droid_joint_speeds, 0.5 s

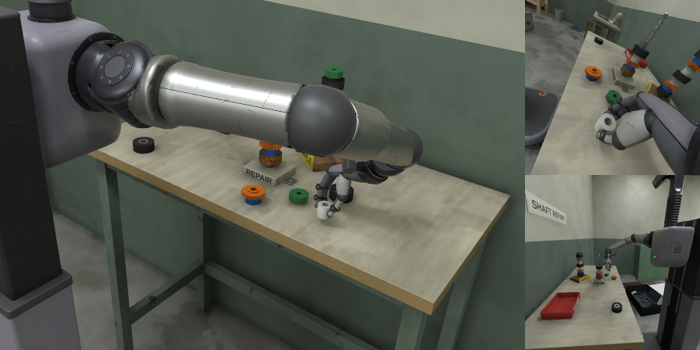R joints 135 83 19 91 -38 -65 -71, 369 -327 836, -30 17 -94, 49 87 0, 20, tips 12 21 104, 21 54 105, 5 54 105, -8 36 47. Torso joints 742. Base. Camera -429 -761 1396, 70 52 -48, 61 -79 4

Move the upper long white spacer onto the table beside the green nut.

[-0.08, -0.04, 0.00, -0.02, 0.07, 0.05, -0.07, 0.93, 0.000, 0.000, 0.000, 0.000, 0.000, 0.000, 0.000, 0.000, 0.000, 0.000, 0.000, 0.000, 0.000, 0.000, 0.000, 0.000]
